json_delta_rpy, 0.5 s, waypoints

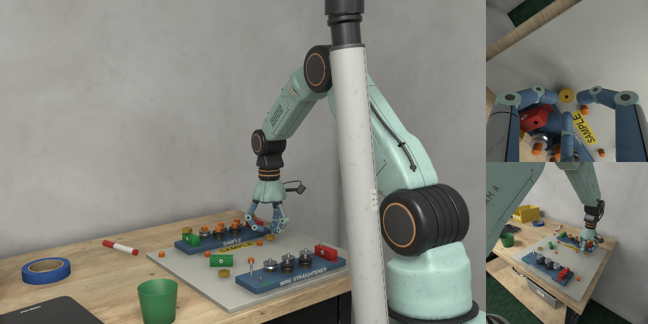R 516 -73 38, -1 0 -100, -53 85 0, 32, tips 0 -24 133, 21 12 132, -21 12 133. Base. Camera -599 803 509, 80 -57 -19, -58 -81 -2

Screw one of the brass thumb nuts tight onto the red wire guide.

{"arm": {"position": {"x": 1.1, "y": 0.5, "z": -19.8}, "thumb": {"thumb_x": 0.0, "thumb_y": -0.1, "thumb_z": 0.1}, "index": {"index_x": -0.1, "index_y": -0.2, "index_z": 0.6}, "middle": {"middle_x": 0.1, "middle_y": -0.2, "middle_z": 0.6}}, "base": {"forward": -0.1, "left": -0.2, "turn_left": 0.0}}
